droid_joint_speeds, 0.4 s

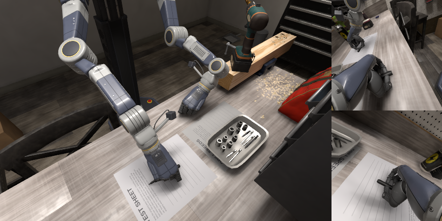R joints 19 68 -77 21 77 -36 8, 750 -253 -2, 3 20 -98, 99 -12 1, 0, tips 17 36 106, 19 57 108, 6 45 62, -10 43 56, -22 42 51. L joints -16 54 16 31 31 -83 -69, 569 -32 -3, -23 -13 -96, -24 97 -7, 0, tips 18 -35 106, 19 -55 108, 6 -45 62, -10 -43 56, -22 -42 51. Torso joints 600. Camera 917 -413 573, -52 42 -75, 62 78 0

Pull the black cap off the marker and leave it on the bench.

[0.03, 0.00, -0.02, 0.06, -0.03, -0.01, 0.05, 1.00, 0.000, 0.000, 0.000, 0.000, 0.000, 0.000, 0.000, 0.000, 0.000, 0.000, 0.000, 0.000, 0.000, 0.000, 0.000, 0.00, -0.01, 0.00, 0.02, 0.00, -0.01, 0.00, 1.00, 0.000, 0.000, 0.000, 0.000, 0.000, 0.000, 0.000, 0.000, 0.000, 0.000, 0.000, 0.000, 0.000, 0.000, 0.000, 0.000]
